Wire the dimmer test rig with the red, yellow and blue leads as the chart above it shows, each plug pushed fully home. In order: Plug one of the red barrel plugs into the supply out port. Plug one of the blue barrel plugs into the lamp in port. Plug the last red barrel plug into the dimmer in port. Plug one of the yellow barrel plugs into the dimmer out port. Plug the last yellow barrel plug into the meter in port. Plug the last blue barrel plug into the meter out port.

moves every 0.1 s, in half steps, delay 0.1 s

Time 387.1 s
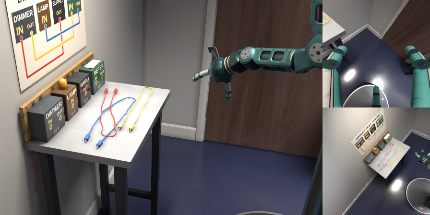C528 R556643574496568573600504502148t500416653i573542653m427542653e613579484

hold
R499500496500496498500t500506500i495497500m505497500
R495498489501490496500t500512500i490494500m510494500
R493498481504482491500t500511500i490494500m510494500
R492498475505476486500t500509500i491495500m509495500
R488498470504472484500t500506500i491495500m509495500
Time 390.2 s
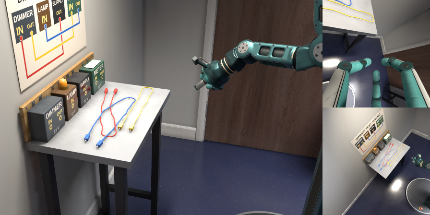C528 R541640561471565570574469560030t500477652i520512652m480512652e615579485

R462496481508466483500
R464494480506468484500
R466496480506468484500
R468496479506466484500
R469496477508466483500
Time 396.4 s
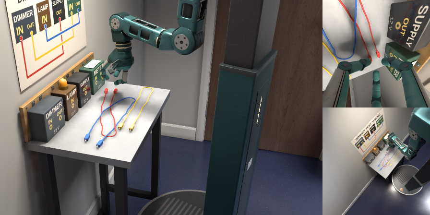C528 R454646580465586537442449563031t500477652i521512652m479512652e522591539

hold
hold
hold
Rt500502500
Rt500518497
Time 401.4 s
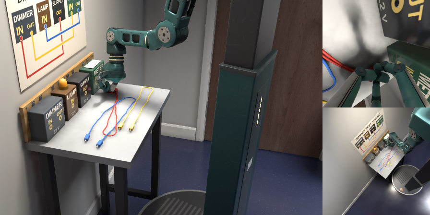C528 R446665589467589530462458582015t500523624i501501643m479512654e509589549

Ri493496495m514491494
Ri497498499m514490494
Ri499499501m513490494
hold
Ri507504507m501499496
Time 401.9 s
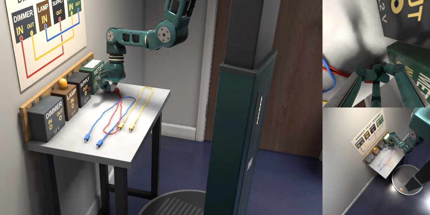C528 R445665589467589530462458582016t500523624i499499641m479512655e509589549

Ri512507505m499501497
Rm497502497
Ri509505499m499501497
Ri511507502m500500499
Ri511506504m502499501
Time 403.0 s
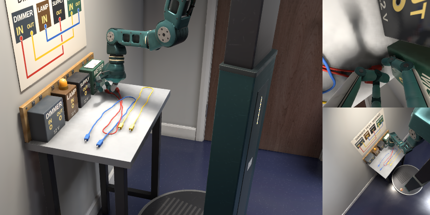C528 R446665590467590530462458583030t500523624i521512652m479512652e509589549

Rm502499501
hold
R500502500m500500499
R500496500m500500497
R500486500m498501497
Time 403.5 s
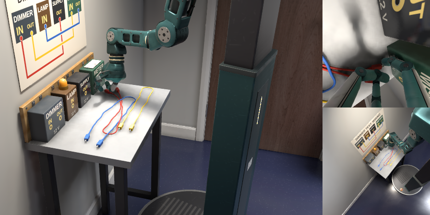C528 R446665590467590530462458583029t500523624i520512652m481511653e509589549

R500474500m499501499
R500468500
R500470500i500500501
R500476500m500500501
R500484500
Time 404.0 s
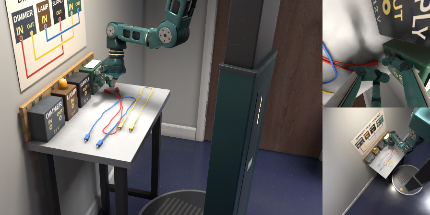C528 R446658590467590530462458583030t500522624i521512652m479512652e510589548

R500492500
R498496500
hold
hold
hold
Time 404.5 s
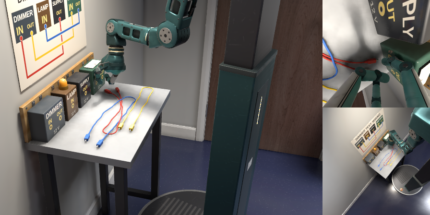C528 R446657590467590530462458583030t500523624i521512653m479512652e510589548

R502498500502494500500
R506496499503488497500
R508496498504478493500
R508496500508472490500
R508498500510468489500
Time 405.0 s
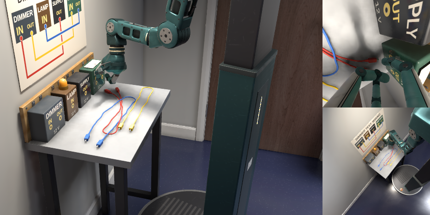C528 R447656589467590528452458577030t500523624i521512653m479512652e510589548

R510500499510468489500
R508504500508472492500
R506506500506478492500
R504506501503486495500
R502504500501492498500
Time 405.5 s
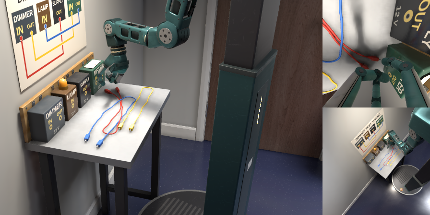C528 R449657589467590527433457560030t500522624i521512653m479512652e510589547

hold
hold
hold
R502510500500498500500
R502518500
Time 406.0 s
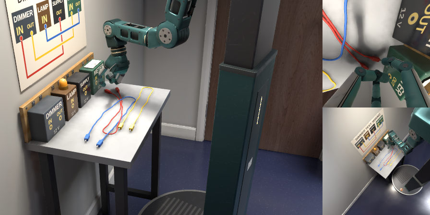C528 R449658589467591526430458557030t500522624i521512653m479512652e510589547

R502526500
R501528498501500498500
R501526498
R500522500
R500516500
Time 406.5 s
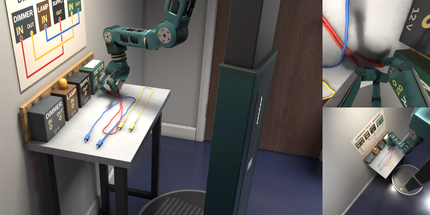C528 R449664589468591527429458557030t500523624i521512653m479512652e509589548

R500512500
hold
hold
hold
Ri489493499m511494499
Ri482490491m518490491
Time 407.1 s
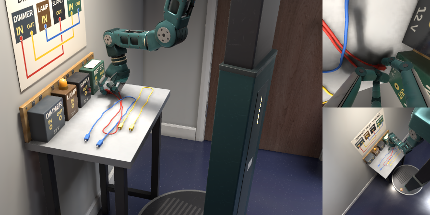C528 R449666589468591527429458557030t500523624i520512653m480512652e509589548

Ri482490490m518490490
Ri483490489m517490489
Ri483490489m517490489
Ri483490488m517490488
hold
hold
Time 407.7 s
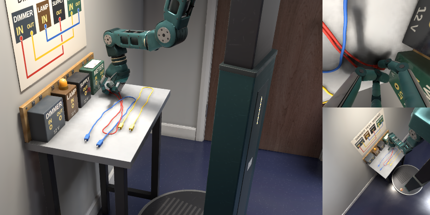C528 R449666589468591527429458557017t500523624i512507649m488507649e509589548

hold
hold
hold
R501486496
R502468491500498502500
R503448479500488502500
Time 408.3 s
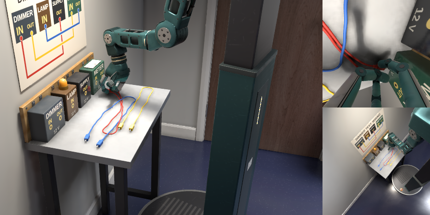C528 R449664588468591527429458557017t500522624i512507649m488507649e509589548

R503438464501476504500
R498444445503468503500
R492462428503464503500
R485482417500462502500
R479500419498464500500
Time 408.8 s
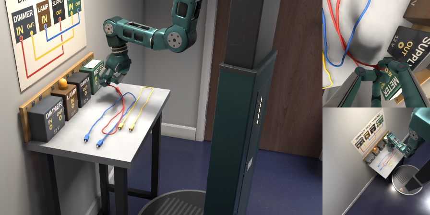C528 R448651573459589518418455535017t500522624i512507649m488507649e517591541

R470520439498470499500
R466532465497478497500
R468526487499488496500
R475514498
hold
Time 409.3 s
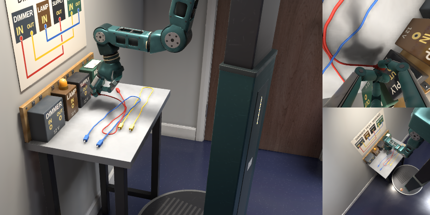C528 R441657564458590510412457521017t500523624i512507649m488507649e513590541

R498500500498500500500
hold
hold
hold
R496502501500504500500
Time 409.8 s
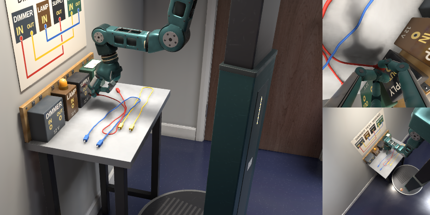C528 R440657564458590509412457521017t500523624i512507649m488507649e511590542

R492502502500508502500
R492502502500508502500
R492500502500506502500
R488500503
R484500504
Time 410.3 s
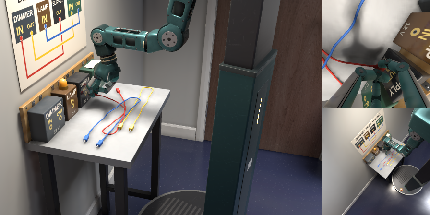C528 R439657565458590512414456526017t500522624i512507649m488507649e510590542

R483500504
R481500505
R479500505
R475500506
R471500507
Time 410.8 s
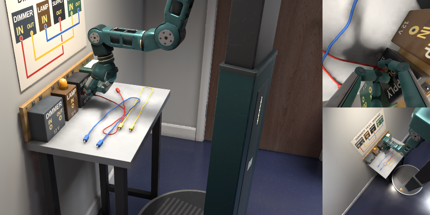C528 R437657565459590512413457526016t500523624i511507649m488507649e507589543

R469500508
hold
R477500506
hold
hold
hold
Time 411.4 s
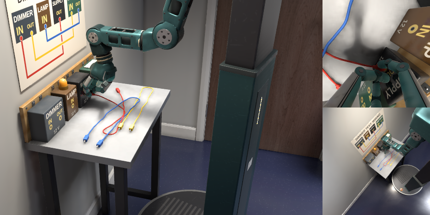C528 R435657565459590512413457526016t500523624i511506648m488507648e505589543

hold
R484500504
R494498501
R500498500
R504500499
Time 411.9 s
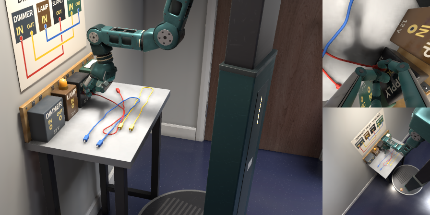C528 R436657565458590512414456526017t500523624i511507648m488507648e507589543

R504500499
hold
hold
hold
Ri500500497m501500497
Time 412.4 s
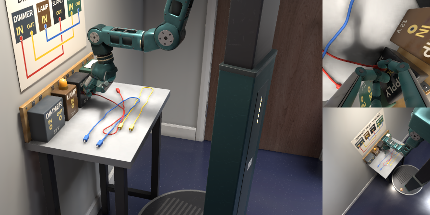C528 R436657565458590512414456525017t500522624i511507649m488507649e507589543

Ri508505498m492505498
Ri508505498
Ri508505498m492505498
Ri508505502m493504502
Ri503502504m498501504
Ri498499503m503498503
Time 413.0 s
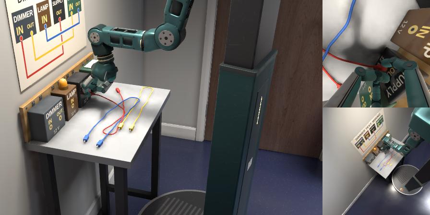C528 R436657565458590512414456526033t500523624i522513647m478513647e508589543

Ri497498503m503498503
Ri498499503m502499503
hold
hold
hold
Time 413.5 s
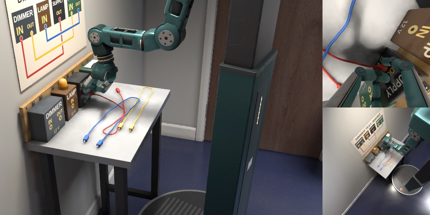C528 R436657565458590512414456526030t500523624i521512652m480512652e508589543

R511484493
R521470486500496502500
R523468476500484502500
R519476468502472501500
R513484462502464501500
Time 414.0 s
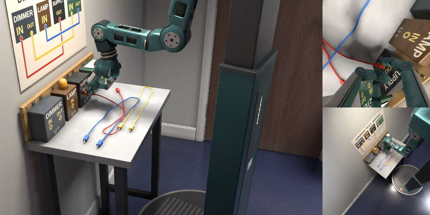C528 R440652561456589509413455519030t500523624i521512652m480512653e512590541

R508490459500462500500
R504496458500462500500
R500498461502462500500
R500498461502460500500
R499498463500460500500
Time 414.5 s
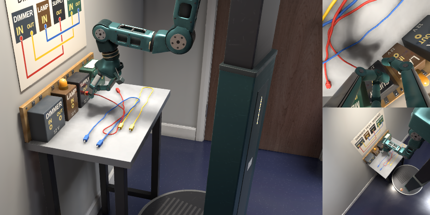C528 R441650550456589494412455485030t500522624i521512652m480512653e516591539

R499500463500460500500
R499502463500462498500
R499500463501462498500
R497500466500460498500
R497500466500460500500
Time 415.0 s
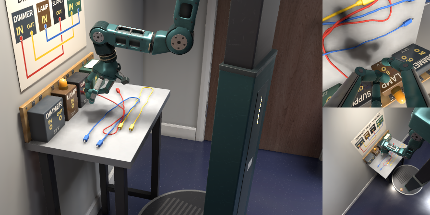C528 R441650540461590481421456458030t500523624i521512652m480512653e516591538

R497500464500462500500
R496498462501462498500
R497500464501462498500
R497502464500460498500
R496504462500460500500
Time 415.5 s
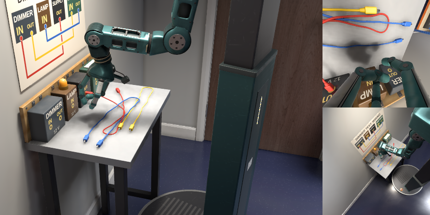C528 R441650530472590467442457431030t500523624i521512652m480512653e512590537

R496504462500462500500
R498506459500462500500
R499508457500460500500
R499512457500460500500
R497514457500462500500
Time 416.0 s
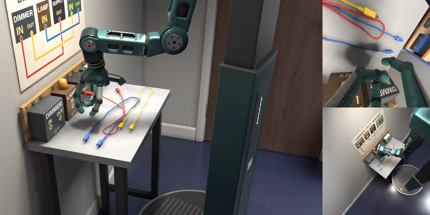C528 R441652520484591461467458416030t500522624i521512652m480512653e510590535

R499516455500464500500
R501518454500472500500
R503520456500482500500
R504516466500492500500
R504510476
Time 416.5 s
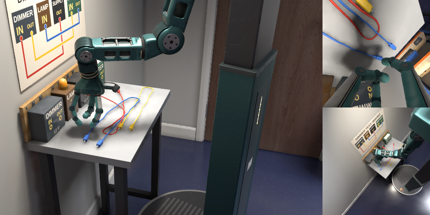C528 R441656508495591458489458410030t500523624i521512652m480512653e506589533

R501504487
R501502496500500500500
hold
hold
hold
R500508500
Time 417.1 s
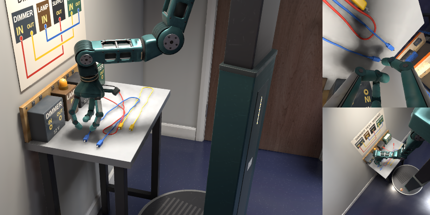C528 R441657506495591459489458410030t500523624i521512652m480512653e506589532

R500518502500498500500
R499526502
R499528502498498500500
R500526500
R502522500
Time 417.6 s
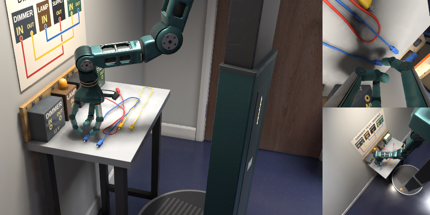C528 R441663506495590458490457410030t500523624i521512652m480512653e505588532

R500516500
R500510502
hold
R500502500
hold
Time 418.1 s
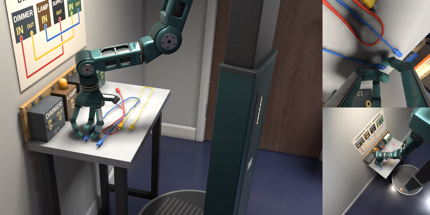C528 R441666506495590458490457410030t500523624i521512652m480512653e504588531

hold
Ri492495500m509495500
Ri483490492m518490491
Ri482490490m518490490
Ri483490489m517490489
Ri483490489m517490489
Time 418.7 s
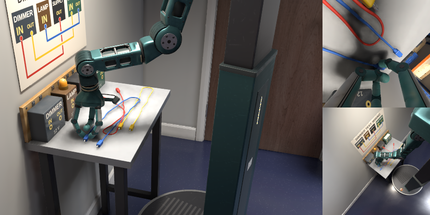C528 R441666506495590458490457410017t500522624i513507650m488507650e504588531

Ri483490488m517490488
hold
hold
Ri483490489
hold
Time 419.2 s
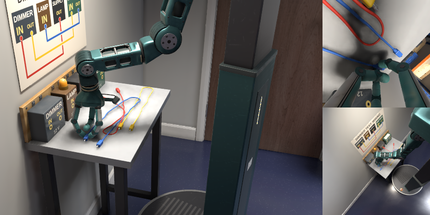C528 R441666506495590458490457410017t500523624i512507649m489506649e504588531

hold
hold
R501484504
R502470508500502500500
R505466511500512500500
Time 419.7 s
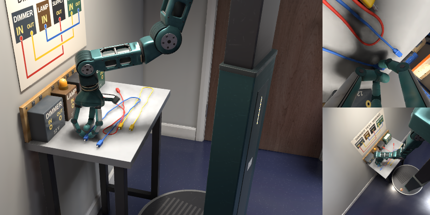C528 R441665507495590458490457410017t500523624i512507649m489506649e504588531

R505468511500524500500
R505468511500532500500
R503470514500536500500
R504472516498538500500
R502474516498538500500
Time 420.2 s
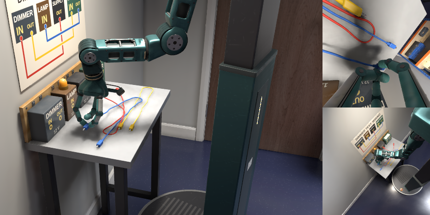C528 R442656510485591460469458415017t500522624i512507649m489506649e510590534

R501478518498538500500
R499482521500538500500
R500488523498538500500
R500492523498538500500
R498494525499538502500
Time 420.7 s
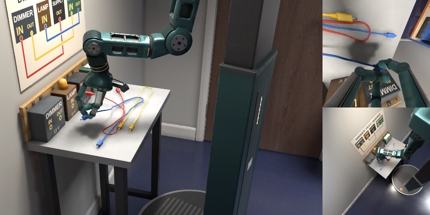C528 R442651515472590466445456429017t500523624i512507649m489506649e513590535

R498496525499538502500
R498498523499538502500
R498498523498538500500
R498498523498540500500
R498498523500540500500
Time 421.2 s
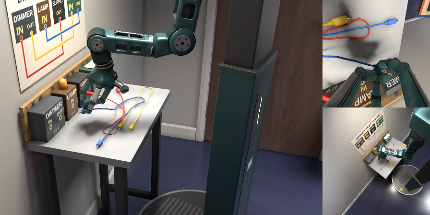C528 R441650522460589478423454455017t500523624i512507649m489506649e516591536

R498500523500538498500
R496500526498538499500
R496502526498538500500
R496504524500538500500
R496508524500538500500
